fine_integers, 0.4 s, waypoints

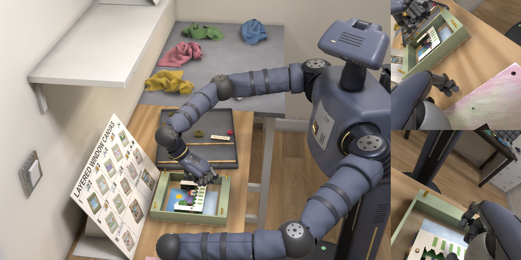R 506 -33 88, -2 -3 -100, -91 41 1, 25, tips 17 19 107, 17 75 108, 7 43 74, -10 40 66, -21 39 59. L 592 262 45, 0 0 -100, 28 96 0, 77, tips 15 -1 125, 24 -93 126, 6 -93 125, -10 -40 67, -22 -39 59. Base. Camera 653 1139 1165, -9 -81 -59, -99 13 -2
50611,-3343,8816,16876,-26118,199,2462,1665,1940,10653,1676,7486,10763,655,4318,7426,-961,4026,6593,-2103,3865,5917,59189,26237,4456,4428,31064,-20,7732,1509,-79,12473,2378,-9296,12552,605,-9326,12531,-990,-4031,6653,-2152,-3931,5934,0,0,0

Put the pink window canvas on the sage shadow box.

49972,-8470,14508,10598,-28727,924,2457,1661,1954,10647,1698,7432,10804,656,4370,7370,-964,4033,6586,-2090,3900,5840,59203,26139,4534,4421,31063,9,7700,1524,-89,12476,2389,-9255,12556,606,-9264,12532,-981,-4050,6597,-2130,-3931,5917,3,0,-2
